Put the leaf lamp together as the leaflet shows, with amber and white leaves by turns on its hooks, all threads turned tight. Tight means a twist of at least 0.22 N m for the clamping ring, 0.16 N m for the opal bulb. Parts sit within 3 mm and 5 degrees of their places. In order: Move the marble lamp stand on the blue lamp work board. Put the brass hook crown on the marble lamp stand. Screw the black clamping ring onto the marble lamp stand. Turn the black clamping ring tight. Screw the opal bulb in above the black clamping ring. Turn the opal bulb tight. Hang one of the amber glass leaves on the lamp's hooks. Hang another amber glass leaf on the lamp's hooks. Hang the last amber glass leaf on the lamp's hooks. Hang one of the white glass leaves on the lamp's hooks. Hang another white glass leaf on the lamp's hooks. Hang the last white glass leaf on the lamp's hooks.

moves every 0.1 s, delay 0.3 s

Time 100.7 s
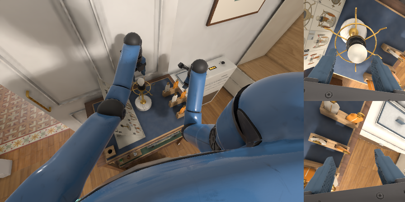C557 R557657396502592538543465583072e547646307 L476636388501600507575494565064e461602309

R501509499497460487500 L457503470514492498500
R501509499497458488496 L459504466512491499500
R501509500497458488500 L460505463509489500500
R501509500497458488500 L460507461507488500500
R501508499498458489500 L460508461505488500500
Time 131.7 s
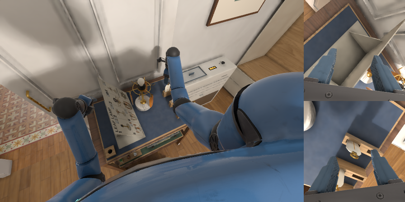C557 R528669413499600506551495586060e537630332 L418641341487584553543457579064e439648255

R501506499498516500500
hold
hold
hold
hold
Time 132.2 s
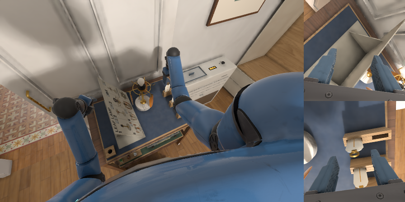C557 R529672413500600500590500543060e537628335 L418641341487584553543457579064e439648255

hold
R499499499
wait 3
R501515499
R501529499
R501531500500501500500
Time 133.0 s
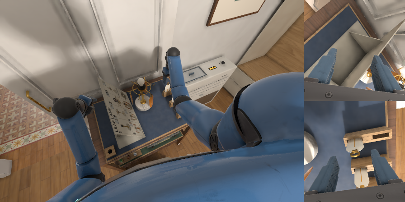C557 R529672413500600500590500543060e537628335 L418641341487584553543457579064e439648255

R500528500
R500526499
R500522499
R500512500
hold
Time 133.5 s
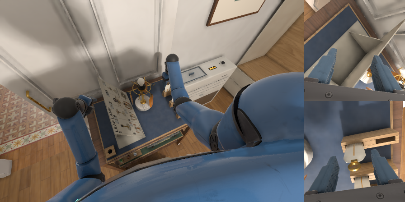C557 R529684412500600499591500542060e537629333 L418641341487584553543457579064e439648255

R500500500501500500500
hold
R500499500500500500471
hold
hold
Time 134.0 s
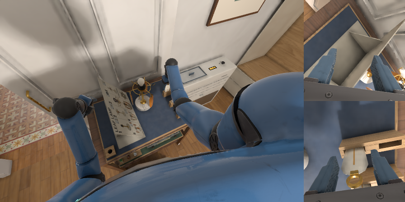C557 R529691412500600500591500542060e537630333 L418641341487584553543457579064e439648255

hold
hold
hold
hold
hold
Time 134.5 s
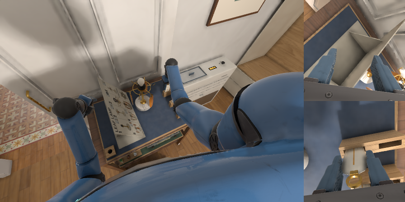C557 R529691412500600500591500542043e537630333 L418641341487584553543457579064e439648255

R500487500
R500473500
R497459501502499500500
R490452503505498501500
R473456509512495503500
R454462517519491505500
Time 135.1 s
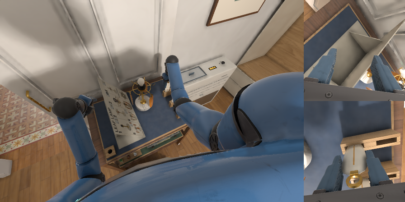C557 R529683412500600501591500542043e537630333 L418641341487584553543457579064e439648255

R445469517518490504500
R443472515515491503500
R442475511510492503500
R442478506506493502500
R441483501503492501500
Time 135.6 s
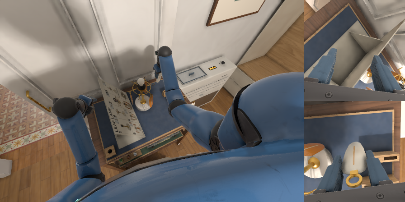C557 R508662419492596525585493553043e531631331 L418641341487584553543457579064e439648255

R440490495501491501500
R440498489499491500500
R443508483497490499500
R451521478491490495500
R464532476485490491500
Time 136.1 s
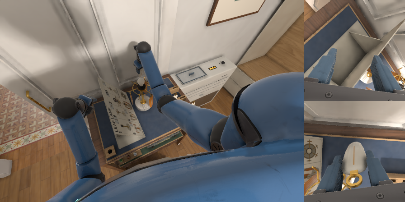C557 R476653420486594531576490565043e517625333 L418641341487584553543457579064e439648255

R486535479482493489500
R505532483483496490500
R509519490490498494500
R505506496496500498500
hold
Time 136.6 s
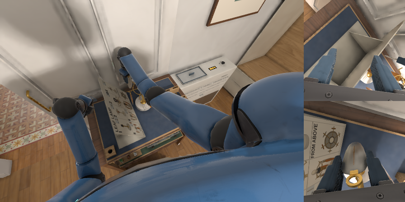C557 R458668408497600506563497577043e504613337 L418641341487584553543457579064e439648255

hold
hold
hold
R504504497
R508509494
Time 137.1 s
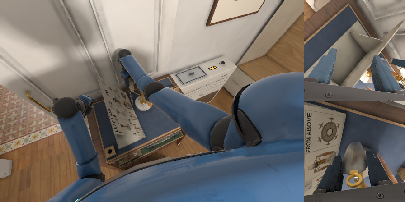C557 R459671407500600500563500578043e502608339 L418641341487584553543457579064e439648255

R509510493
R507507494
R506507494
R506507495
R505507496
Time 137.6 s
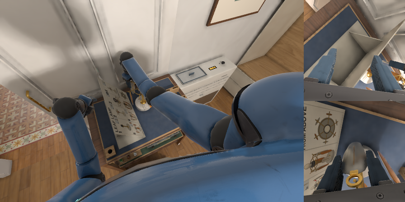C557 R462674404500600500563500578043e504613337 L418641341487584553543457579064e439648255

R504506496
R503504497
hold
R500499500
hold
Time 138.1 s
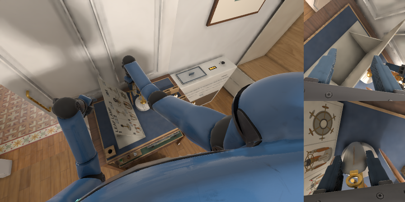C557 R465678402500600500563500578043e507618334 L418641341487584553543457579064e439648255

R500500500500500500517
R500500500
hold
hold
hold
